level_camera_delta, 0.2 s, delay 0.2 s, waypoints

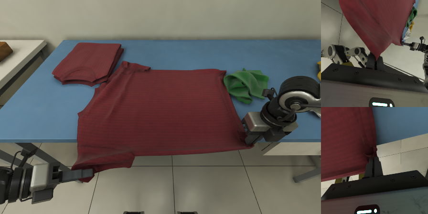R 291 427 218, 0 100 0, 100 0 0, 3. L -207 435 119, 76 57 31, 59 -80 4, 3. Base. Head 0 50. Camera 1272, 0 77 64, 100 0 0

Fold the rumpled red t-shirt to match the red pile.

R500493502500515500498 L501483508500501500497 B500500500 E500500
